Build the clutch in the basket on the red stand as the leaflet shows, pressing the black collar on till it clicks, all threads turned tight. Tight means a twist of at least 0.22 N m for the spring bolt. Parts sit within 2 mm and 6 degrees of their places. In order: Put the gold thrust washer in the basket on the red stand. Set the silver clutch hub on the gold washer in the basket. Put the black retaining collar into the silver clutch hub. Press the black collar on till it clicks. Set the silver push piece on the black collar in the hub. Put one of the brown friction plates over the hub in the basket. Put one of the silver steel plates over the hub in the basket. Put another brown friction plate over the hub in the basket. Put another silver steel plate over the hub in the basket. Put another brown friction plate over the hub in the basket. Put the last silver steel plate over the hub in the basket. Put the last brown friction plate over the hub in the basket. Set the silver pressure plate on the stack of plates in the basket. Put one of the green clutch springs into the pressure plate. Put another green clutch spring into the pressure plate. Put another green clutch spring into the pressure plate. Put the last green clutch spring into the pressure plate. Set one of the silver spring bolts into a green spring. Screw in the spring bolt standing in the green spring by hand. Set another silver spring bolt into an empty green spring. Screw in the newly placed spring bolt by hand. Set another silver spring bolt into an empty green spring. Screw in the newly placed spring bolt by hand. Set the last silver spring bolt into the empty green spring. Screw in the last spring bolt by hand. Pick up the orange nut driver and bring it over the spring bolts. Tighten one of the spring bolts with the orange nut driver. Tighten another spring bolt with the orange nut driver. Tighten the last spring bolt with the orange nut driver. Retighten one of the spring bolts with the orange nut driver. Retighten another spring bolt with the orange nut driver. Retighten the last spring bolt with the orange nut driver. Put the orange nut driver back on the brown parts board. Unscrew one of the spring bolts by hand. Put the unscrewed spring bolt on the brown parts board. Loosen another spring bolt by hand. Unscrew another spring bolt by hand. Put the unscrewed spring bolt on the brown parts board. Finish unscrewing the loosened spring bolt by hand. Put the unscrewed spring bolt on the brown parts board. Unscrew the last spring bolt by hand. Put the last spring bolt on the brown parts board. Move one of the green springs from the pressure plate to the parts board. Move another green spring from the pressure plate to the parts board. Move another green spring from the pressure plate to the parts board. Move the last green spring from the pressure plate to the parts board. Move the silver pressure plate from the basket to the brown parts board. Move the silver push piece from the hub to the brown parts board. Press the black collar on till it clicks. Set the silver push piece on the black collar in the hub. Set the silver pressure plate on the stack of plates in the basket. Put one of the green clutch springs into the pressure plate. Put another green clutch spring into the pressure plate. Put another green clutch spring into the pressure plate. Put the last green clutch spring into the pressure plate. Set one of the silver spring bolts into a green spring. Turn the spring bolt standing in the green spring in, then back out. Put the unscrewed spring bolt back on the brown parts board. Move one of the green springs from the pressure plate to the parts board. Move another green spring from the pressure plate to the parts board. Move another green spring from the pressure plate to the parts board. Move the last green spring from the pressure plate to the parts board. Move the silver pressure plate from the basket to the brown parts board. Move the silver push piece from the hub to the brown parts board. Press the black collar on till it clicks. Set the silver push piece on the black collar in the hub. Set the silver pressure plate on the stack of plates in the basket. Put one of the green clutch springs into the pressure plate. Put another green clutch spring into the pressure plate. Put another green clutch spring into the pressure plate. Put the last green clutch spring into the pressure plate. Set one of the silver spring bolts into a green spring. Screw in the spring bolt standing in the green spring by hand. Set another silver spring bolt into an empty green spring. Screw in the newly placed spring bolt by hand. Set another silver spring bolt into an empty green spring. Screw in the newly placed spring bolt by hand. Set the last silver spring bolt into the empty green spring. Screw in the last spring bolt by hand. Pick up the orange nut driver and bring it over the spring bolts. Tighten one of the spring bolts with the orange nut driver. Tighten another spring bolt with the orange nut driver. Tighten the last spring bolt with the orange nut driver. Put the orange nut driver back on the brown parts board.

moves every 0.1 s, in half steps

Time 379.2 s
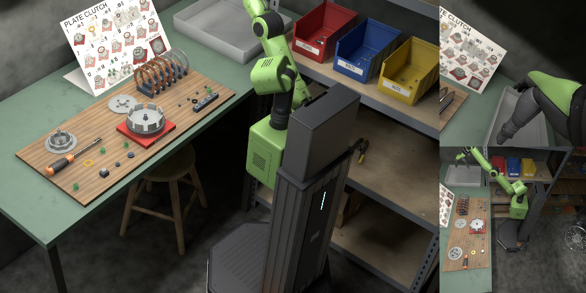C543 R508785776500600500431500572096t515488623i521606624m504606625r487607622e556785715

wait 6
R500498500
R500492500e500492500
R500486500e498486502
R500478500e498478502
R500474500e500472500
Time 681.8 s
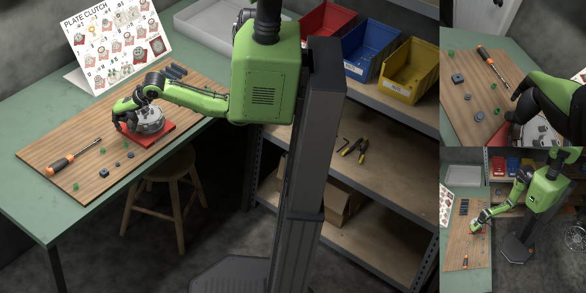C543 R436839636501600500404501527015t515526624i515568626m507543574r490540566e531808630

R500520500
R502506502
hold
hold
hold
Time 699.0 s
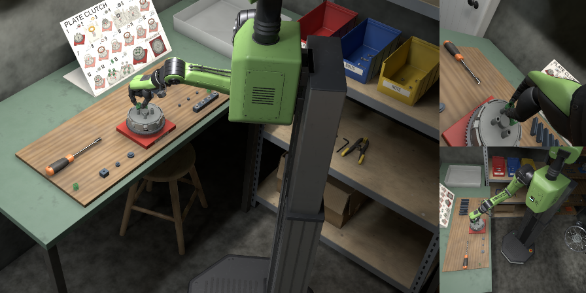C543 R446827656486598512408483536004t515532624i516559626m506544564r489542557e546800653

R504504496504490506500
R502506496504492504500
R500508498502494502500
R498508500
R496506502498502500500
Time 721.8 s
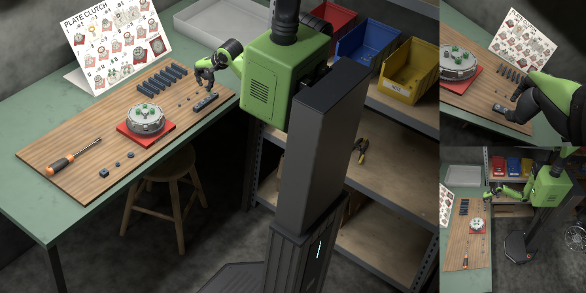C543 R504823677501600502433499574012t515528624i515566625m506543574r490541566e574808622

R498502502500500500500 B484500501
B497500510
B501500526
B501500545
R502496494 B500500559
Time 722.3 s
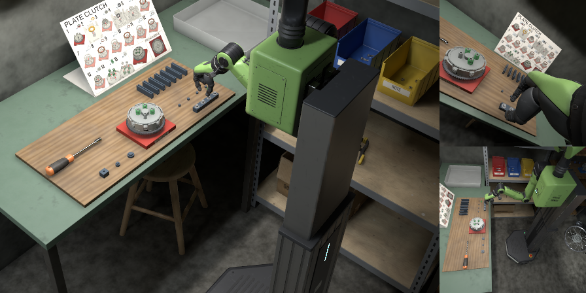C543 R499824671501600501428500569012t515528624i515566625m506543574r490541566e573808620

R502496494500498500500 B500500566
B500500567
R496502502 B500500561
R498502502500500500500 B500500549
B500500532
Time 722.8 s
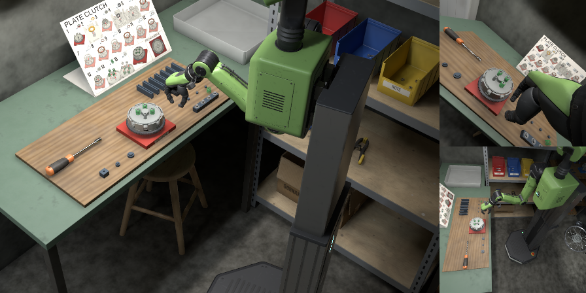C543 R477824654501600502414500552012t515528624i515566625m506543574r490541566e560808621

B500500514
R504498500
R502500502
hold
hold
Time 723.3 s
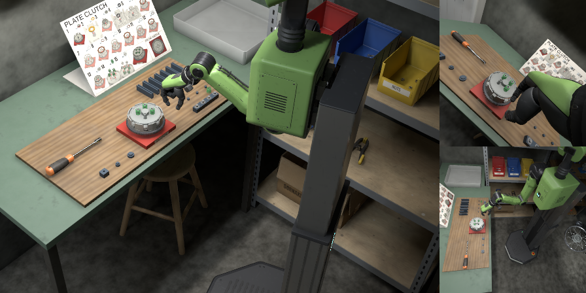C543 R475824652500600502413499550012t515528624i515566625m506543574r490541566e559808621

hold
hold
hold
hold
R504498508500504500500t500498500i500502500
R509498520498512500500
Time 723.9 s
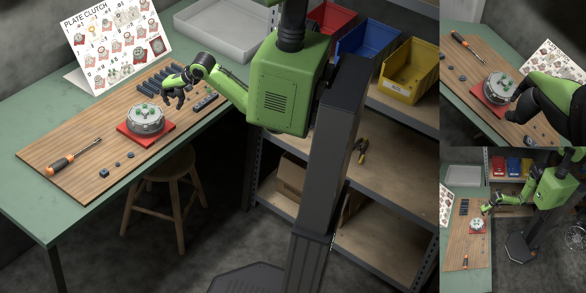C543 R475823652500600502414499550013t515527624i515567625m506543574r490541566e559808621

R516498537498522498500
R523500551496528498500
R527500561496534498500
R530500564498538498500
R530498564498538498500
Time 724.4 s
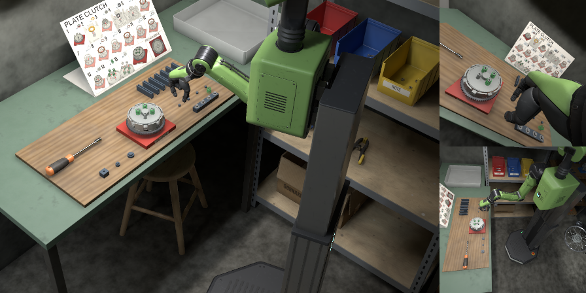C543 R481823665502600499429502571015t515526624i515568625m506544574r490541566e563805633

R532498564498538500500
R532500562498540500500
R534500562498540498500
R531498560500538498500
R531498560500538498500
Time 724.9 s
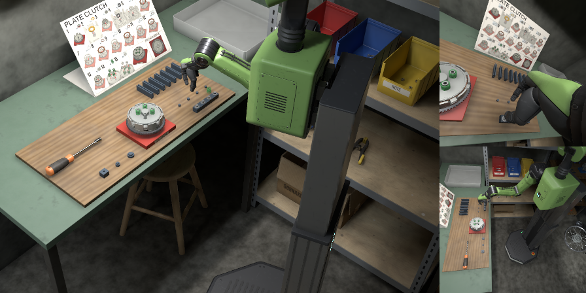C543 R489823680501600496458504591015t515526624i515568625m506544574r490541566e567800645

R533500558500540500500
R533500556502540500500
R533500554502538500500
R531500554502538498500
R533500552502538498500
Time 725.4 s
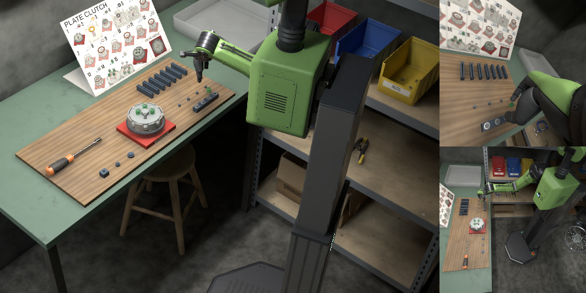C543 R497824695500600496491504600015t515526624i515568625m506544574r490541566e568795654

R533498552502538500500
R533498550504538500500
R533500548504538500500
R533500546504538500500
R530500540504534498500
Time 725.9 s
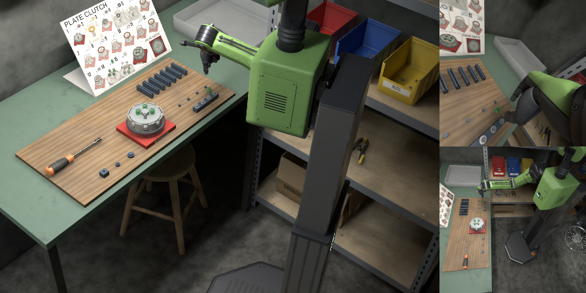C543 R505824707499600499526501597015t515526624i515568625m506544574r490541566e568791660

R522500531502524498500
R515500519502516498500
R509498510502508500500
hold
hold
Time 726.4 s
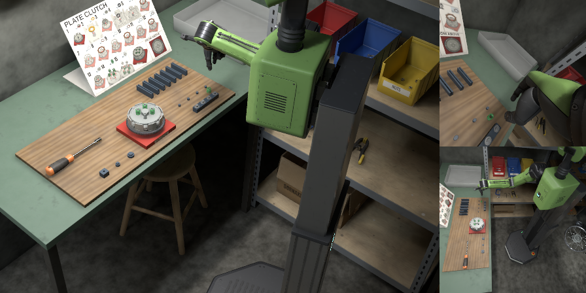C543 R508824712500600500538500592015t515526624i515568625m506544574r490541566e567789662

hold
hold
R500508500e500510500
R500524500e500526500
R500544500e500540498
R498554500e500546498
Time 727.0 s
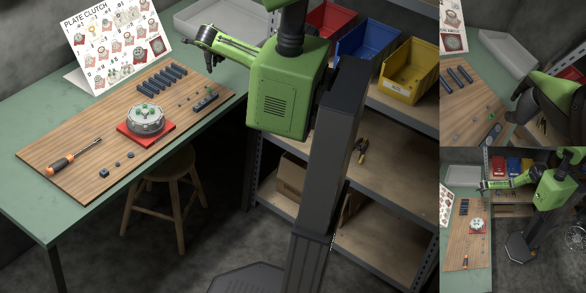C543 R508829712500600500538500592015t515526624i515568625m506544574r490541566e568794662

R498554498e500548498
R500550498e500548498
R500544498e500546500
R500532500e498540504
hold
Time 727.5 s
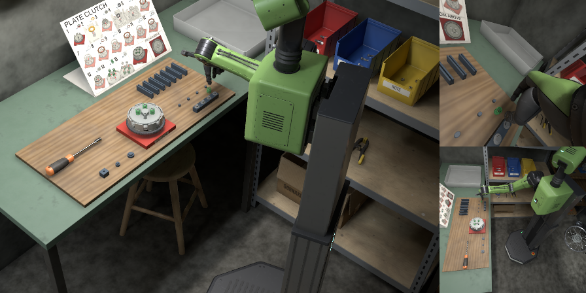C543 R508841712500600500538500592015t515526624i515568625m506544574r490541566e568806662

hold
hold
hold
hold
hold
hold
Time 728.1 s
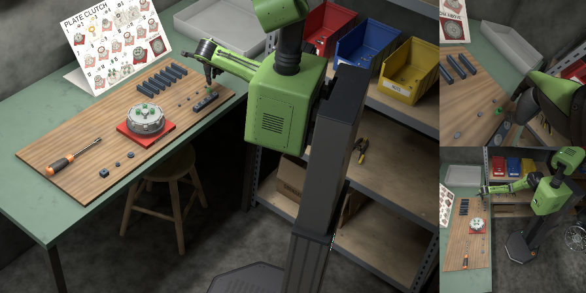C543 R508841712500600500538500592015t515526624i515568625m506544574r490541566e567807662

hold
R498508500500496500500
R494518500500490500500
R492528502500484500500
R490534503500480500500
R492536502500478500500
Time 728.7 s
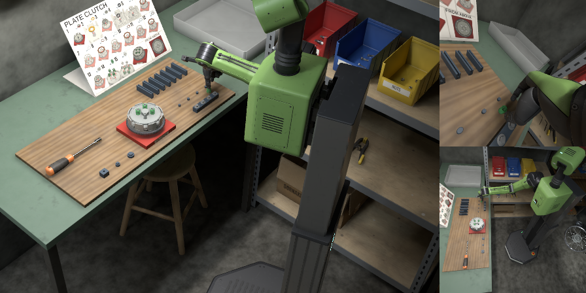C543 R507846713500600500528500596015t515526624i515568625m506544574r490541566e569808661

R494534500500480500500
R498530500500484500500
R500524498500490500500
R500514498500494502500
hold
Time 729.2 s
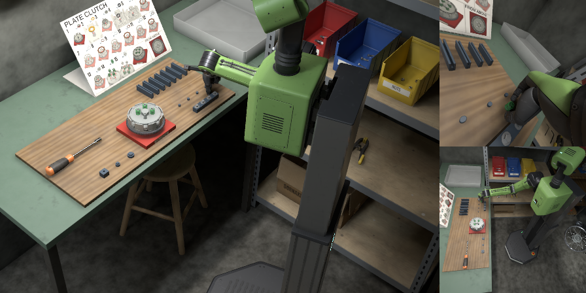C543 R506853713500600500516500599015t515526624i515568625m506544574r490541566e571809659

hold
R500498500500500500500
Rt500504500i500495500
hold
Rt500504500i500495500
Rt500503500i500495500
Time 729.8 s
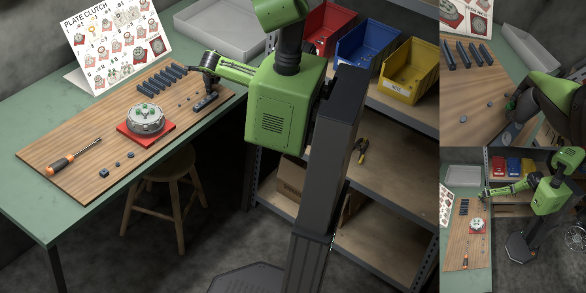C543 R506853713500600500516500599009t515529624i516564626m506544574r490541566e571809659

Rt500503500i500495500
Rt500503500i501494500
Rt500499500i500498499
Rt500503499i501495498m500500499r500500499
Rt501506498i501494498m500500497r500500497
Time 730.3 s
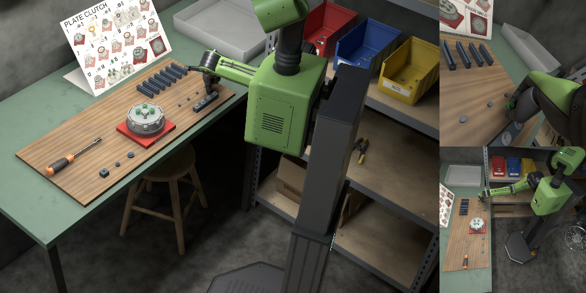C543 R506853713500600500516500599006t515530624i516559625m506544574r490541566e571809659

Rt501507498
R500496500500502500500m500500497r500500497
R500488500500506500500t500506499m500500497r500500497
R498478500500510500500m500500497
R498472500500512500500i500494498m500500497r500501497
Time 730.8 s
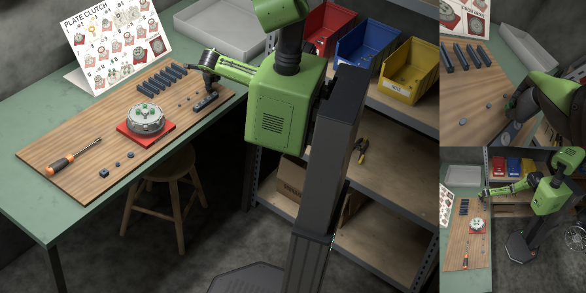C543 R506851713500600500520500598005t515532624i516559625m506544569r490541561e570809660

R500472500500512500500m500500497
R502476500500510500500m500500497r500501498
R500482500500506500500
R500490500
hold
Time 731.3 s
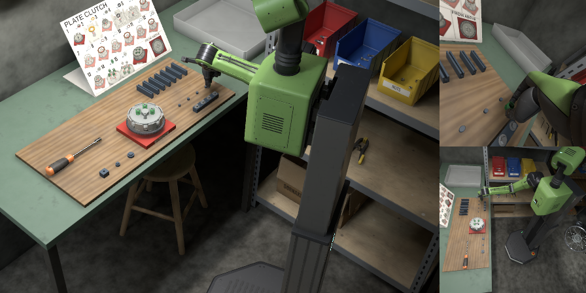C543 R506846713500600500527500596005t515531624i516559625m507544565r490542558e569808661

hold
hold
R500492500
R500480500e498482500
R500464500e498464500
R500454500e500452500
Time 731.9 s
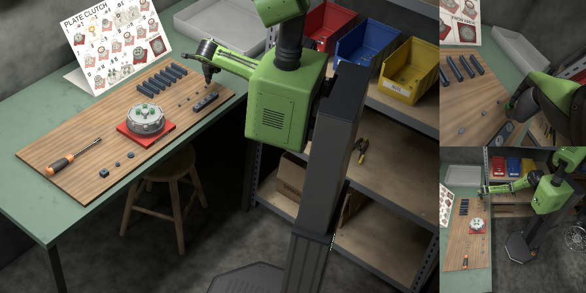C543 R506840713500600500527500596005t515531624i516559625m507544565r490542558e568804661

R502446498e498452502
R502442500e498450502
R500444500e498452502
R500448500e498452502
R500450500e498454500
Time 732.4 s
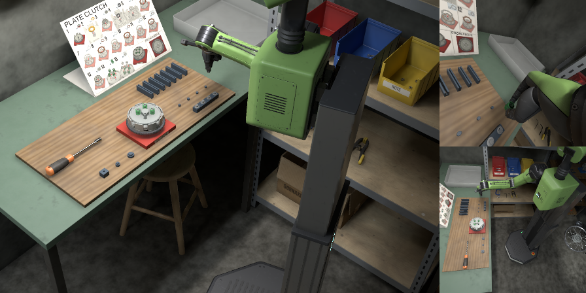C543 R506826713500600500527500596005t515531624i516559625m507544565r490542558e568791662

R502454500e500454500
R502452500t501507498m500501499r500501499e500454500
R502452500e500454500
R500452500e498454500
R500456500e498454500
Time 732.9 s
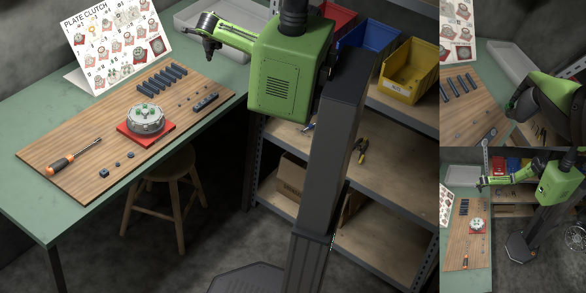C543 R506814713500600500527500596005t515532624i516559625m507545565r490543557e568779662

R500466500e500458496
R502482500e500474498
hold
hold
R498498500500500500500
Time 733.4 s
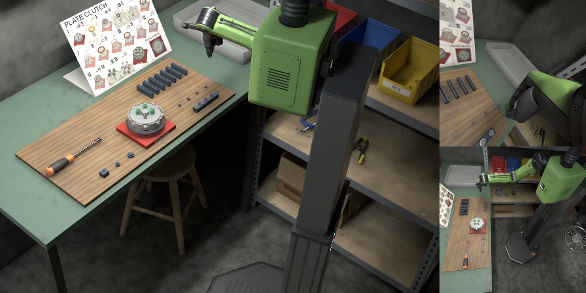C543 R506811713500600500527500596005t515532624i516559625m507545565r490543557e569773661

hold
hold
R494500494500496500500
R487504487498490500500
R475506475496480500500
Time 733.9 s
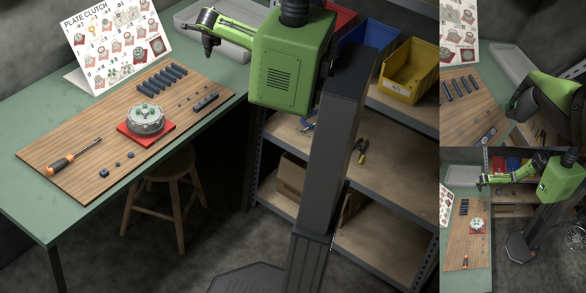C543 R505811711500600499522501597005t515532624i516559625m507545565r490543557e568773661

R464508466496472500500
R456510458496464502500
R451510455496462502500
R449512453496462502500
R447512451496462502500
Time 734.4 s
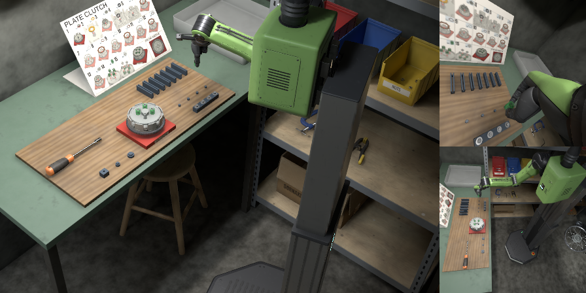C543 R493814700500600495490505599005t516532624i516559625m507545565r490543557e566778654

R447512449498462502500
R447512447498460502500
R447512445498460502500
R447512443498462502500
R447514441500462504500
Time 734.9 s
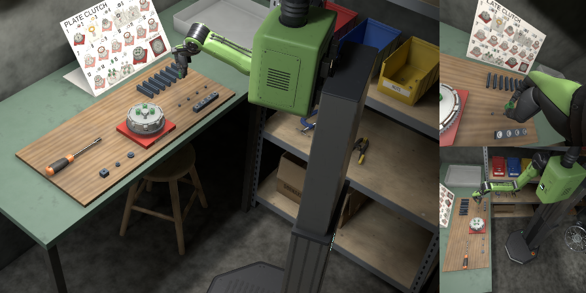C543 R480817687500600493457506590005t516532624i516559625m507545565r490543557e560783645

R447514441500462502500
R448514439500462502500
R446514435502460502500
R444514433502460502500
R444514431502462502500
